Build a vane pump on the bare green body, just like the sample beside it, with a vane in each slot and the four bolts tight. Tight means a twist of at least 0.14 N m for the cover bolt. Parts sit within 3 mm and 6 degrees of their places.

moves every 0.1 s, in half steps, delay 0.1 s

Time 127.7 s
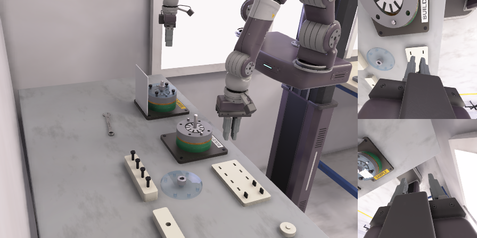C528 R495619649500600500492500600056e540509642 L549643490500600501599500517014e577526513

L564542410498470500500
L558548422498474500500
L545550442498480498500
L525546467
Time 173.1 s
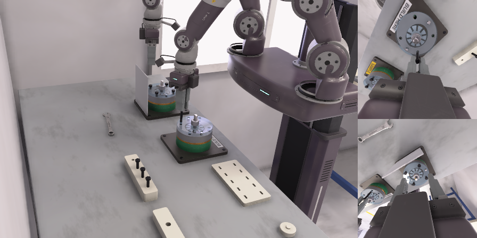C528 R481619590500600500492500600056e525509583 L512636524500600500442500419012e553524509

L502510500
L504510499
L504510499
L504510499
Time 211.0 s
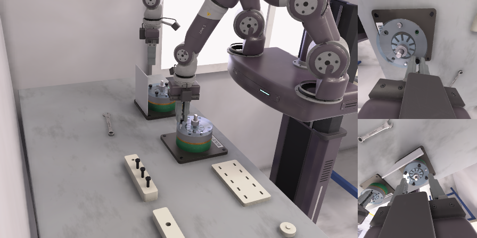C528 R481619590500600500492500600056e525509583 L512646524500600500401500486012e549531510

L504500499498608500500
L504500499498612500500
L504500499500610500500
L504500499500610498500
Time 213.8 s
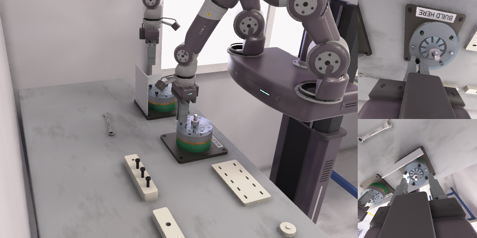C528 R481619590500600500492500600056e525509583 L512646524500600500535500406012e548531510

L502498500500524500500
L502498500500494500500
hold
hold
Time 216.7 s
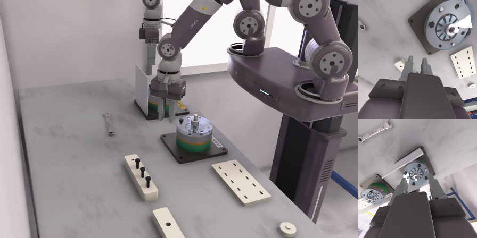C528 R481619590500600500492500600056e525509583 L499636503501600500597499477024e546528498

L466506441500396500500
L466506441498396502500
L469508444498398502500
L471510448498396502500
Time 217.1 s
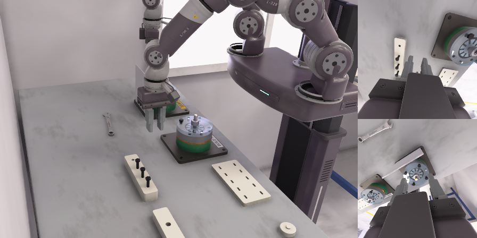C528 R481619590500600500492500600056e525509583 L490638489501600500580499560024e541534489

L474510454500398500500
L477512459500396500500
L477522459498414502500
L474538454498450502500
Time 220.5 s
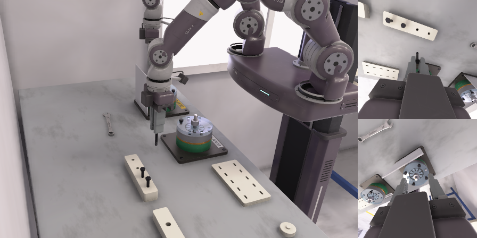C528 R481619590500600500492500600056e525509583 L495634486500600500441500581012e545528488

L569472560504396499500
L569472560504396499500
L566474558502396498500
L566476556502394498500
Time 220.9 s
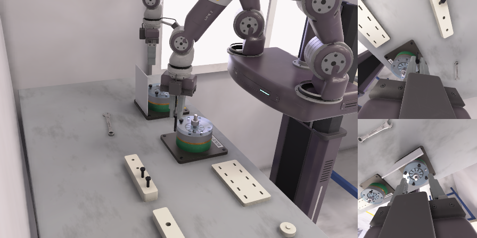C528 R481619590500600500492500600056e525509583 L509628499499600500401499517012e555519494

L561478551502394498500
L554482546502398498500
L547486541502412500500
L542490536502430500500
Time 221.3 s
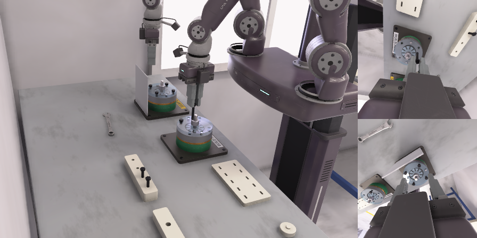C528 R481619590500600500492500600056e525509583 L521623510500600500418500443012e564513500

L537496530502458498500
L530502523
L518504513500498500500
L509500505
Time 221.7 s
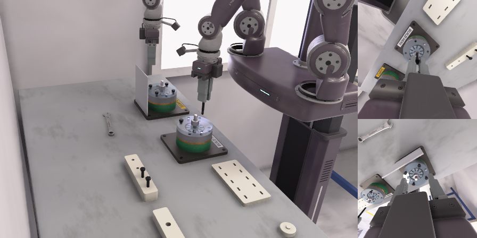C528 R481619590500600500492500600056e525509583 L529623516501600500441500419012e569511502

hold
hold
hold
B495505500
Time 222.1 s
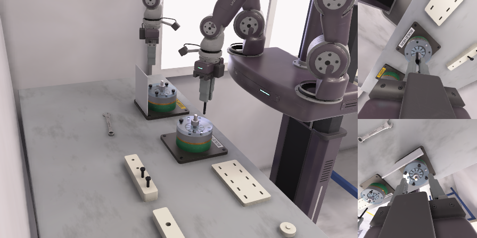C528 R481619590500600500492500600056e525509583 L530623517501600500441500419012e569510503

B489512500
L508498497 B488513500
B493508500
hold
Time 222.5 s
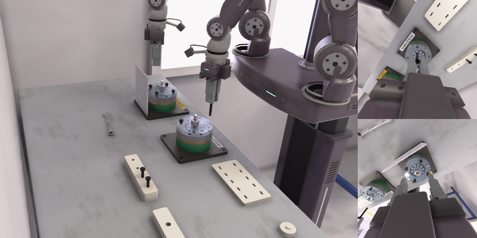C528 R487618587500600500492500600056e530509580 L536623514500600500441500419012e574510501

hold
hold
hold
hold
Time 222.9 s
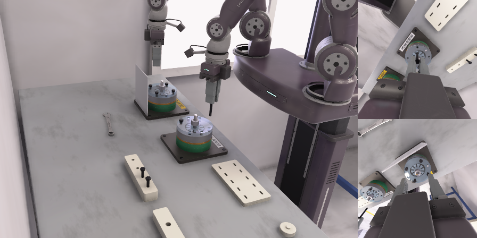C528 R485619588500600499492501600056e531509580 L534623515501600500441500419012e575511500

hold
hold
hold
hold
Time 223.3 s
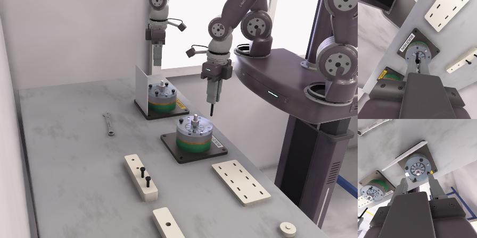C528 R486619587500600500492500600056e531509580 L535623515500600500441500419012e575510500

L502518500
L504536497
L504542497
L502534500
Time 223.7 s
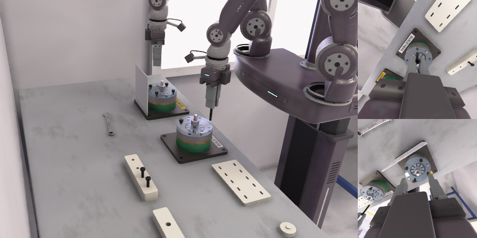C528 R486619588500600500492500600056e531509580 L535628515501600500441500419012e572513501

L502520500
hold
hold
hold
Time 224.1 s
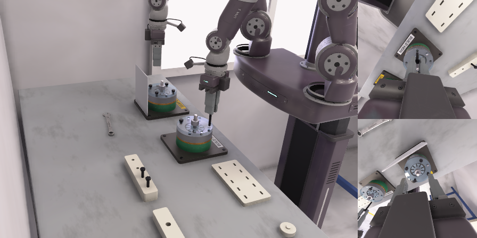C528 R486619588500600500492500600056e531509580 L535632515501600500441500419012e569516502

hold
hold
L502504500
L502508500502498502500
L502510498
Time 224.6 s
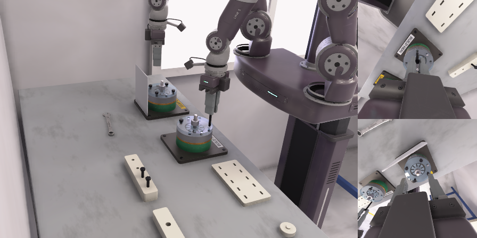C528 R486619588500600500492500600056e531509580 L535633515501600500441500419012e569516502

L502508498
L504508499
L504510499
L502510500
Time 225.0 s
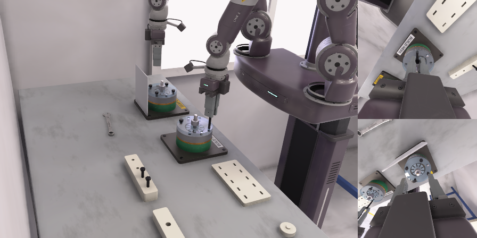C528 R486619587500600500492500600056e531509580 L535635515500600501442501419012e568517503

L502510500
L504510499
L504510497
L504508497
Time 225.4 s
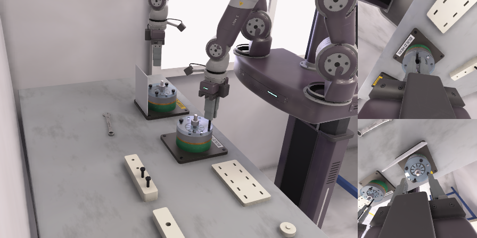C528 R486619588500600500492500600056e531509580 L535638515500600501442501419012e566519503

L502508500
L502510500
L504510499
L504510499
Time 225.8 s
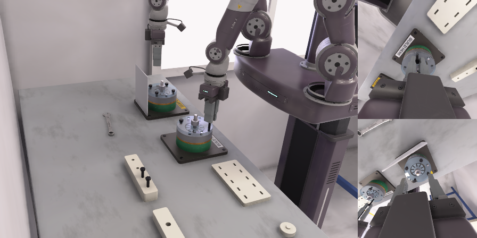C528 R486619588500600500492500600056e531509580 L535640515500600501442501419012e565520504

L504510499
L504510499
L504508499
L504508499
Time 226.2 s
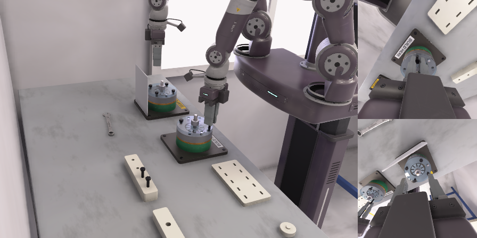C528 R486619587500600500492500600056e531509580 L535643515500600501442500419012e563522504

L502510500
L502510500
L504508499
L504506499
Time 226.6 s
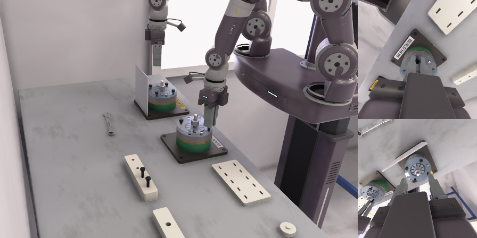C528 R486619587500600500492500600056e531509580 L535645515500600501442500419012e562524505

L502498500
L504498499
hold
hold
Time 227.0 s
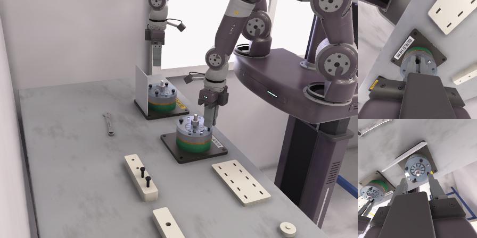C528 R486619587500600500492500600056e531509580 L535645515500600501442500419012e562524505

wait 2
L504498499500524500500
L504498499500550500500
L504498499498576500500
L504498499498594500500
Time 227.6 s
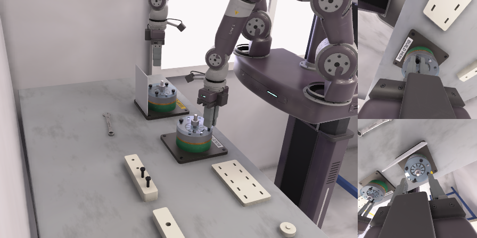C528 R486619587500600500492500600056e531509580 L535645515500600501428500430012e562524505

L504498499500602500500
L504498499500604500500
L504498499498604502500
L504498499500604502500
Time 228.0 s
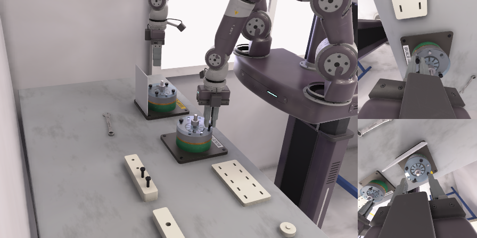C528 R486619587500600500492500600056e531509580 L535645515500600501400500497012e562524505

L504498499500604500500
L504498499498606500500
L504498499498606500500
L504498499498604500500
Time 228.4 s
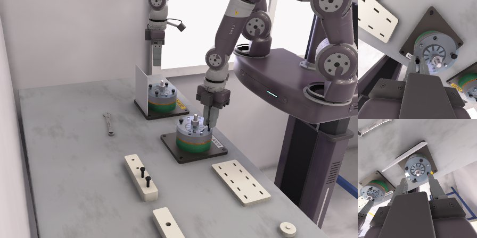C528 R486619587500600500492500600056e531509580 L535645515500600501428499569012e562524505

L504498499498606500500
L504498499498606500500
L504498499498606500500
L504498499498606500500
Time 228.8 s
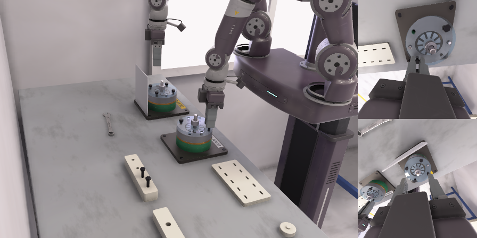C528 R486619587500600500492500600056e531509580 L535645515500600501498499600012e562524505

L504498499498604500500
L504498499498604500500
L504500499498606500500
L504500499498604502500
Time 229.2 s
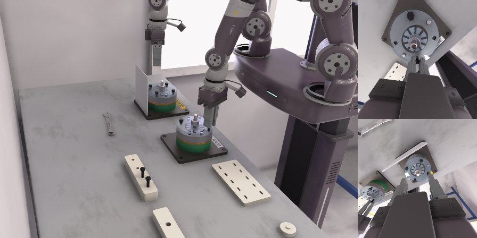C528 R486619587500600500492500600056e531509580 L535645515500600501570500572012e562524505

L504500499500606502500
L504500499498606500500
L504500499498604500500
L504500499500604500500
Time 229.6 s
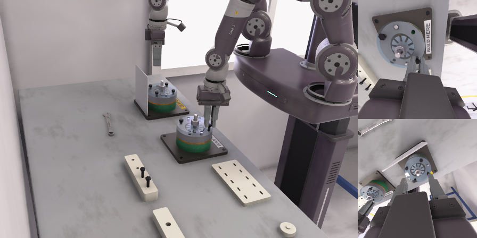C528 R486619587500600500492500600056e531509580 L535645515500600500600500501012e562524505

L504500499500604502500
L504500499498604502500
L504500499498604500500
L504500499500602500500
